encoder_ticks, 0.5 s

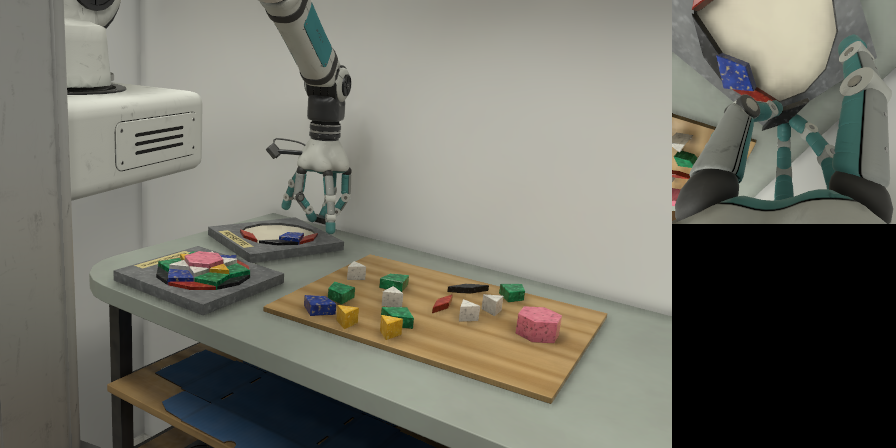R joints -1 72 54 0 54 37, 760 14 62, 0 0 -100, 81 -59 0, 15, tips 0 -16 146, 89 -29 145, 8 12 146, -9 12 146, -89 -29 145. Torso joints 842. Base. Camera -445 -509 416, 89 36 -27, 39 -92 7
2035,2867,2662,2045,2662,2475,15,0,-16,146,89,-29,145,8,12,146,-9,12,146,-89,-29,145,842,0,0,2048

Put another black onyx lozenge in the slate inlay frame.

2003,2925,2573,2047,2692,2460,0,0,-4,139,89,-29,145,5,2,141,-4,3,141,-89,-29,145,842,0,0,2048
